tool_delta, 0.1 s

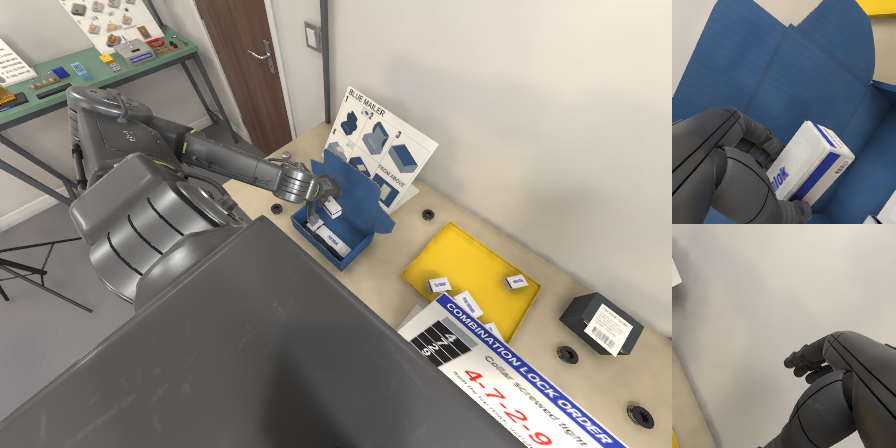R 521 294 96, 6 94 33, 19 -34 92, 81, tips 13 -10 103, 18 89 104, 3 90 105, -11 90 102, -24 88 86. L -24 536 384, -12 97 21, -84 1 -54, 27, tips 12 -18 104, 17 -58 105, 4 -58 106, -10 -57 102, -23 -53 91. Base. Head 42 60. Camera 1599, 0 87 50, 100 0 0

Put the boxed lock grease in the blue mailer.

R500500500t500500500i500500500m500500500 L540508546496502489485t501481495i500509497m500506498r500503499l500500500 B500500500 E499500
